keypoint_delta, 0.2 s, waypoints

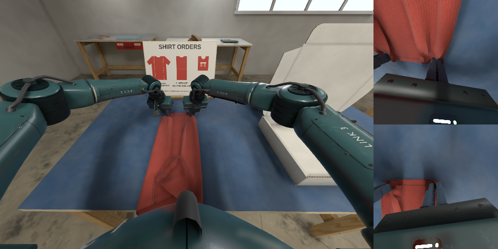R 27 403 541, -13 92 36, 98 6 20, 6. L -111 404 538, 14 93 35, -97 6 21, 2. Base. Head 0 42. Camera 424, 0 67 74, 100 0 0

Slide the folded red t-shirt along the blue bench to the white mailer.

R501487498506501501497500499 L499488498503500499495501501 B500500500 E500500
